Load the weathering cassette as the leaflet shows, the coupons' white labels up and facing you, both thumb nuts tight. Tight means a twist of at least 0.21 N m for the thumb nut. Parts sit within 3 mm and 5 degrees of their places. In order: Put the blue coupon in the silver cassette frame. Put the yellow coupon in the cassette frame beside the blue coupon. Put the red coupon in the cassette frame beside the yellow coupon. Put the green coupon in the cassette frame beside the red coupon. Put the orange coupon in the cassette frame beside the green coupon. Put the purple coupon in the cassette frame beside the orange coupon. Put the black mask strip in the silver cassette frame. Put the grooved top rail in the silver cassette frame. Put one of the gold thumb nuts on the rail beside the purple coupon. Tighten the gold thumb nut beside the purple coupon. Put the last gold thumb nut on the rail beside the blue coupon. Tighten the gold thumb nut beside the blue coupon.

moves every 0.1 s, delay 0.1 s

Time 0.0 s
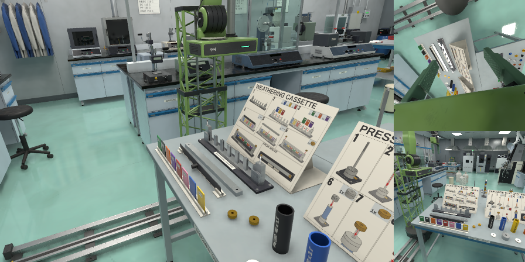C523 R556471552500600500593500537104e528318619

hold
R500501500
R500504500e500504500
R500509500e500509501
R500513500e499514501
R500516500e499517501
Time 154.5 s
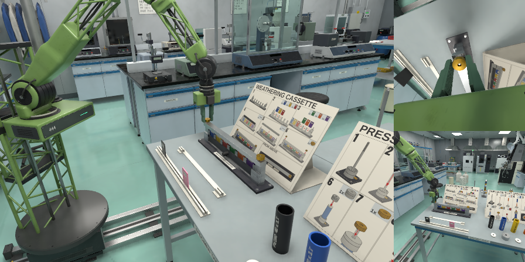C523 R510600515500600501595500532027e438446523

R501500499499539500500
R501500499500539500500
R501500499500539500500
R501500499500539500500
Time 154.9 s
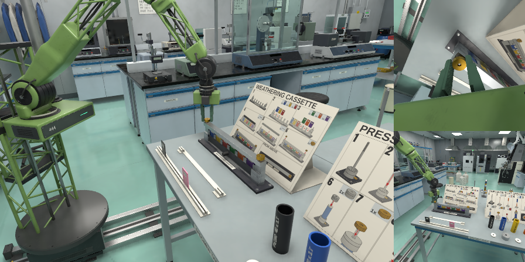C523 R510600515500600500596500472027e438446523

R501500499500540500500
R501500499500540500500
R500500499500539500500
R500500499500538500500
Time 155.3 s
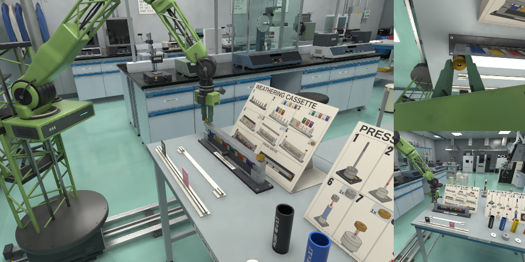C523 R510600515500600500563500422027e438446523

R500500499500534500500
R500500499500527500500
R500500499500516500500
hold
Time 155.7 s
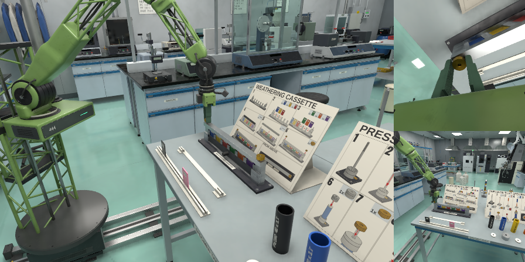C523 R510600515500600500517500401027e438446523

hold
R500500499500488500510
R500500499500475500509
R500500499500467500500
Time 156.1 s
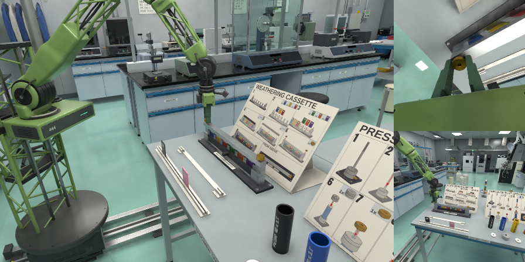C523 R510600515500600500519500402027e438446523

R500500500500463500500
R500500501500461500500
R500500500500461500500
R500500500500461500500
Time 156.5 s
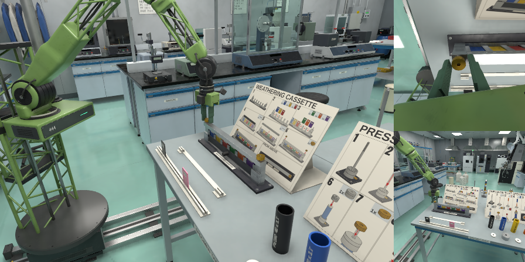C523 R510600514500600500567500426036e438446523

R500500500500461500500
R500500500500461500500
R500500500500461500500
R500500500500461500500
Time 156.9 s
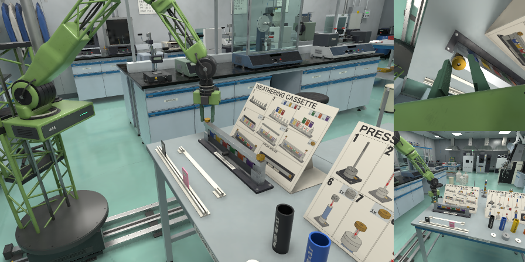C523 R510600514500600500597500477036e438446523

R500500500500461500500
R500500500500462500500
R500500500500462500500
R500500500500461500500
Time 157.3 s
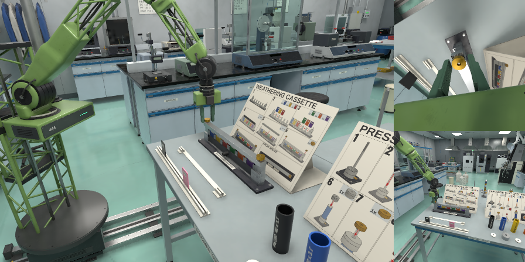C523 R510600514500600500593500536036e438446523

R500500500500461500500
R500500500500461500500
R500500500500461500500
R500500500500461500500
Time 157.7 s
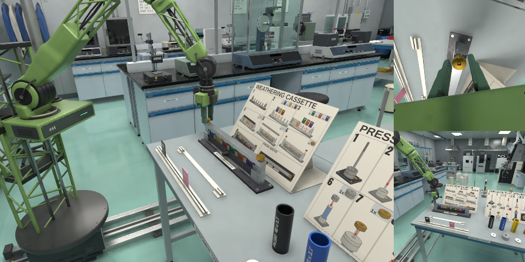C523 R510600514500600500556500583036e438446523

R500500500500461500500
R500500500500461500500
R500500500500461500500
R500500500500461500500
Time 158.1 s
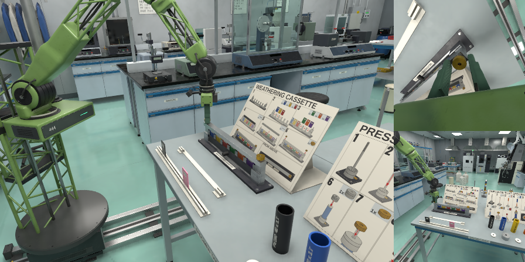C523 R510600514500600500499500600036e438446523

R500500500500462500500
R500500500500462500500
R500500500500461500500
R500500500500461500500
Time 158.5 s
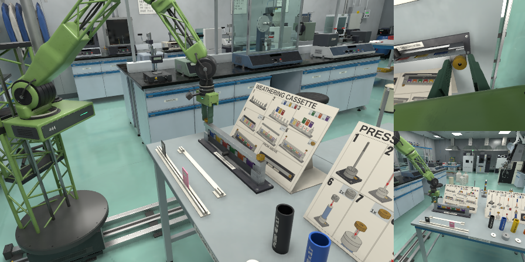C523 R510600515500600500443500582036e438446523

R500500500500461500500
R500500500500461500500
R500500500500461500500
R500500500500461499500
